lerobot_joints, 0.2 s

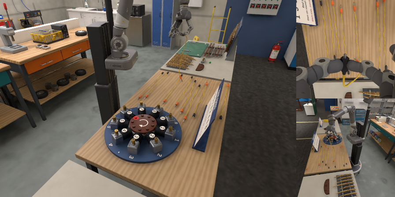R joints -8 9 16 96 -47 95 -155, 529 114 1304, 6 -27 -96, -90 40 -16, 6, tips 0 -17 158, 30 95 176, 0 12 160, -30 95 176. Torso joints 871. Base. Camera 525 -1292 1644, -16 82 -56, 98 18 0
{"j1.pos": -8.3, "j2.pos": 9.4, "j3.pos": 16.2, "j4.pos": 95.7, "j5.pos": -47.1, "j6.pos": 95.0, "j7.pos": -155.3, "grip.pos": 4, "thumb_x.pos": 0.0, "thumb_y.pos": -17.2, "thumb_z.pos": 158.0, "index_x.pos": 30.3, "index_y.pos": 95.1, "index_z.pos": 176.5, "middle_x.pos": 0.0, "middle_y.pos": 12.4, "middle_z.pos": 160.3, "ring_x.pos": -30.3, "ring_y.pos": 95.4, "ring_z.pos": 176.0, "t1.pos": 870.8, "forward.pos": 0.0, "left.pos": 0.0, "turn_left.pos": 0.0}

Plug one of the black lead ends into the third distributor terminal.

{"j1.pos": -4.8, "j2.pos": 7.7, "j3.pos": 14.5, "j4.pos": 101.7, "j5.pos": -41.6, "j6.pos": 88.2, "j7.pos": -154.1, "grip.pos": 0, "thumb_x.pos": 0.0, "thumb_y.pos": -5.4, "thumb_z.pos": 151.0, "index_x.pos": 30.3, "index_y.pos": 94.8, "index_z.pos": 176.6, "middle_x.pos": 0.0, "middle_y.pos": -6.6, "middle_z.pos": 148.3, "ring_x.pos": -30.3, "ring_y.pos": 95.1, "ring_z.pos": 176.1, "t1.pos": 870.8, "forward.pos": -0.1, "left.pos": 0.0, "turn_left.pos": 0.0}
